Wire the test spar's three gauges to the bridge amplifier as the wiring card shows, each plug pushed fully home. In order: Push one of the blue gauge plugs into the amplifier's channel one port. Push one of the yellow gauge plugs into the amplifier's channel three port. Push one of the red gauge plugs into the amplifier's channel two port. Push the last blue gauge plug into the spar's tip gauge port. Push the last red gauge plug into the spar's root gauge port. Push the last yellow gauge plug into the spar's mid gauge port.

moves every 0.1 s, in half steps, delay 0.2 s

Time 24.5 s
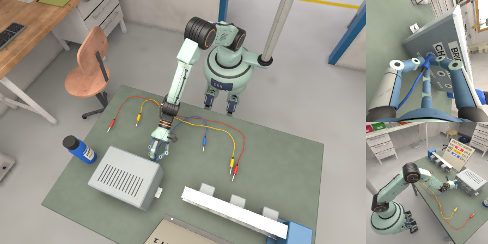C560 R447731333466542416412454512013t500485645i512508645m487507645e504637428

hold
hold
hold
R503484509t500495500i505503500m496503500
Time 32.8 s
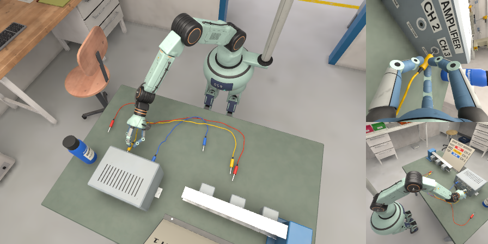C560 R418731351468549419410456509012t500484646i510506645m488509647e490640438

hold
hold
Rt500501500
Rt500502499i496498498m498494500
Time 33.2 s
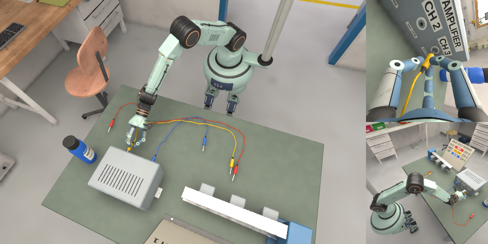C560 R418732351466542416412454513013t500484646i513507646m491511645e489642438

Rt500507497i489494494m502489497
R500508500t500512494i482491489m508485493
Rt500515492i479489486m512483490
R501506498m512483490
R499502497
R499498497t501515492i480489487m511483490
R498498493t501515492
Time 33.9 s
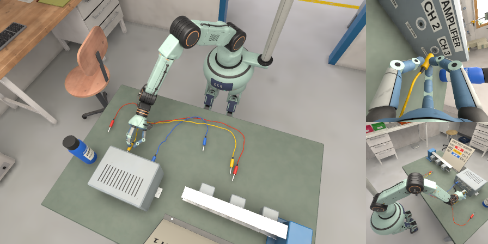C560 R418732351466542416412454513011t500485646i511506645m492509645e489642438

R496500488
R492502480t501516492i483491489
R489504469
R484504459m519488488
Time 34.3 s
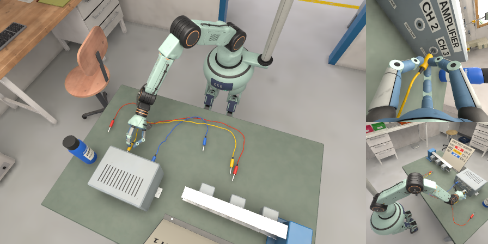C560 R417731351466542416412454513010t500484646i509505644m490507645e489642438

R482506452t500518491i483490489m521488487
R485510457t500519490i481489487m522486485
R486510461t500518491i482489488m520487486
R488508466t500517492i484491489m519488488
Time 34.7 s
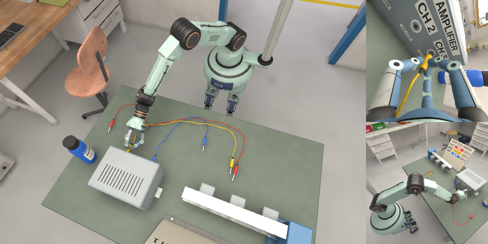C560 R416731348466542416412455512009t500484645i509505644m490507645e488644437

R495508484t500514494i486492492m516489491
R501506496t500512495i489494494m512491493
R503504499t500509496i491495495m510492494
R501504498t500507498i493496497m507493496
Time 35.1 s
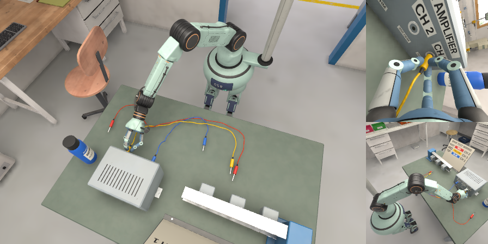C560 R416731346466542416412455512010t500484645i509506645m491508645e488645436

R501504498t500505499i496497498m505494497
Rt500504499i497498499m503495498
Rt500503499i498499499m502495499
Ri497498498m502495498
R499504497t500507497i492495495m508492495
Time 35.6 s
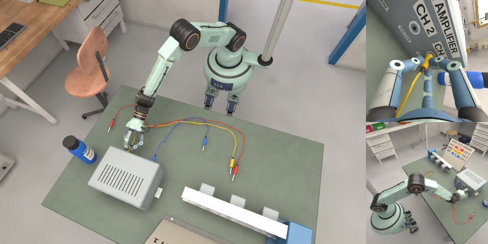C560 R416731346466542416412454513012t500484646i510507646m490509646e489644436

R497504495t500511494i487492491m513488491
R495504490t500512494i486492491m514488491
R492504485t500513494i486492491m514488490
R492504480t500515493i484491490m516487489
R491504476t500516492i483491490m518487488
R491506476t500517491i483491489m519487487
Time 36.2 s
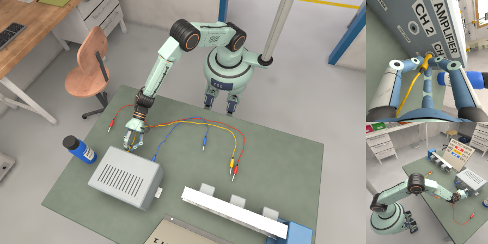C560 R415731346466542416412455512009t500484646i509505644m491508645e488645436

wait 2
R492508478t500518491i482490488m520487486
Rt500519491
R491510476t500519490i481490487
Rm521486485
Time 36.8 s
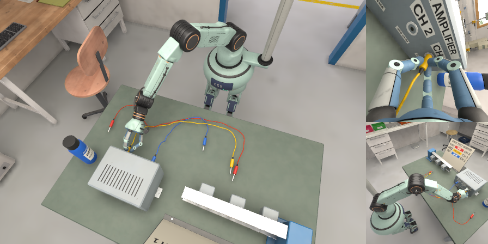C560 R415730345466542416412455512009t500484646i509504643m491507645e488646435

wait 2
R494506485t500520490i480489487m522486485
R497504495t500518491i482490489m520487487
R500502500t500515493i486492491m516489490
R501500504t500512494i488494493m512491492
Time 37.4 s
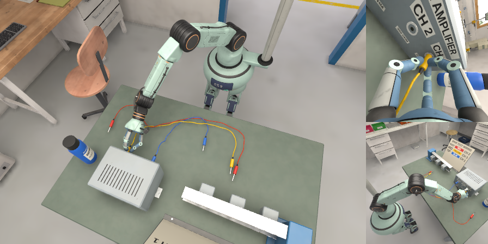C560 R415731345466542416412455512009t500484646i509504644m491507645e488646435

Rt500510496i491495495m510492494
Rt500506498i497499498m504495497
Rt500505498i498499499m503496498
Rt500504499i499500500m502496499
Rt500503499i499500500m501497499
Rt500501500i499500500m501499500
R500498500t500499500i500500499m499500500
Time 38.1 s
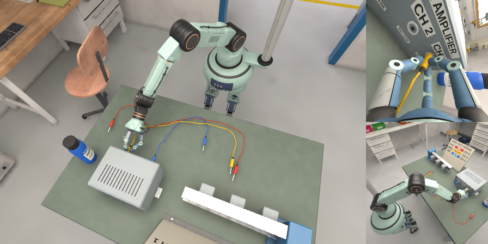C560 R415730346466542416412455512012t500483647i510505645m490508646e488645436

R499498502t500497500i502501500m498501500
R501496503t500497499i503502499m497502499
Ri503502500
Ri503502500m497502500
Rt500501500i504502501m496501501
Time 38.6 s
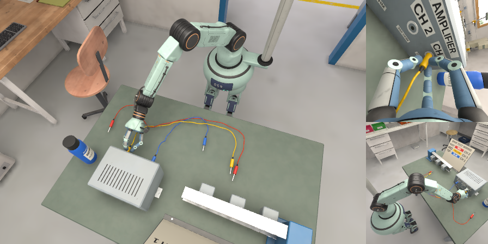C560 R415730346466543416412455512016t500480647i512506645m488509646e489644436

Rt500501500i504502501m496500501
R499498502t500496501i507504502m493502501
R501486509t500495500i506504501
R504472520
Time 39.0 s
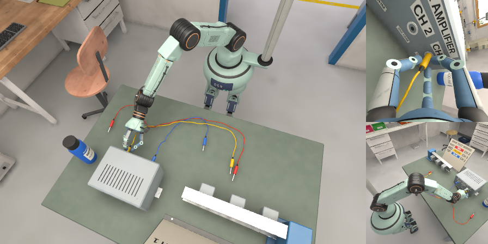C560 R415730346466542416412455512021t500480646i515508645m485510646e489644436

R499458540503498499500
R487454557504496499500
R468464571505494497500m499500500
R451478583508492496500
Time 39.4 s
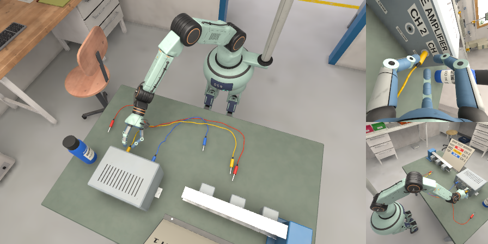C560 R416724351467543416412455512033t500475646i521512646m479512647e490639440

R439492587509492497500
R436504584511490497500
R435514580511490497500
R437522576509490497500
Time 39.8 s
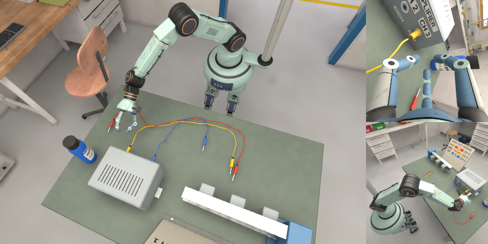C560 R406719368472548417410456505034t500475646i521512646m478512647e486635450

R444536568507492498500
R450548561507494498500
R464550545507494498500
R475548532504496499500
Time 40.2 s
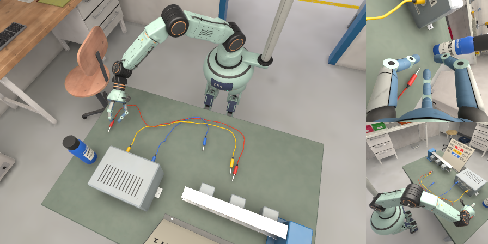C560 R393724385480554419409458495034t500475646i521512646m478512647e476643457

R483540520
R489530513
R494516506
R497504501
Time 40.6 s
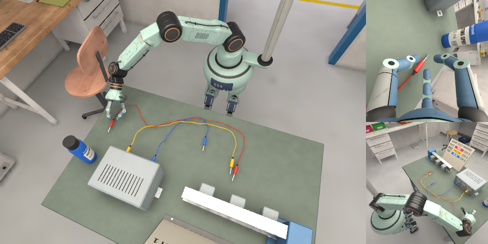C560 R387735392483557420409459490034t500475646i521512646m478512647e470652460

hold
hold
hold
R494512498
R486524497
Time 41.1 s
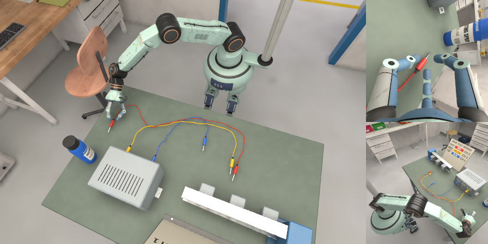C560 R386737393482557420409459491034t500475646i521512646m478512647e469653461

R484532497
R484532497502500501500t500505500i496497500m505497500
R489526496t500511500i491495500
R494518498500500500500t500510500
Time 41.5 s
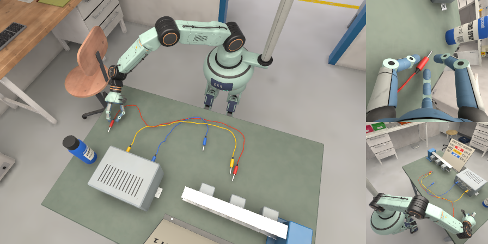C560 R384741393483557420409459491034t500475646i521512646m478512647e467658460

R498510499t500505500i496498500m505497500
Rm502499500
R500506500t500503499i496498498m505496498
Rt500504498i494497497m506495496
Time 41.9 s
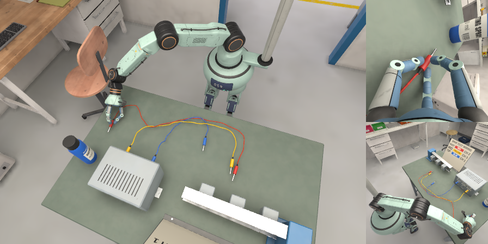C560 R382745392483558420409459490017t500485646i514508646m484510647e465662460

R500508500
Rm505494497
R498508499
Ri499499500
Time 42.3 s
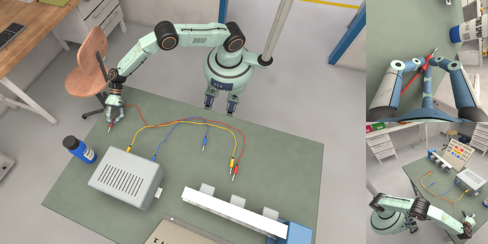C560 R383745392483558420409459490011t500487645i509506644m486510646e465663460

hold
hold
R498490499
R498470499
R500440500t500502500i501500500m503494498
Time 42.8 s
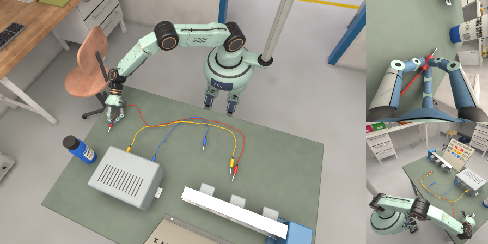C560 R383745392483557420409459490010t500487645i508505644m486511646e465663460

R504418499500502500500t500502500i502501501m502495499
R518406491500504500500
R534410480500504500500m502496499
R559434463500506500500
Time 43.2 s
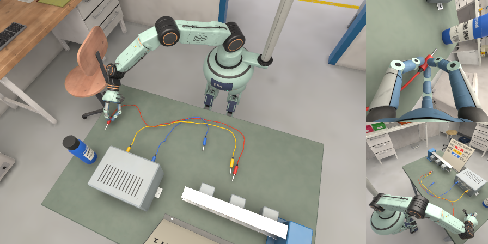C560 R383734392482558420409459491012t500485646i509505644m486509646e468655460

R580462451500506500500
R591484444501506498500
R593496443503506499500
R594500441503506499500
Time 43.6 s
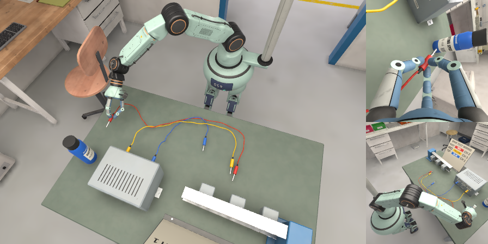C560 R394720385478557421409459495013t500485647i510505645m485509647e479639457

R593500443500506500500
R593502443500506500500
R592504440501506498500
R584512439501506498500
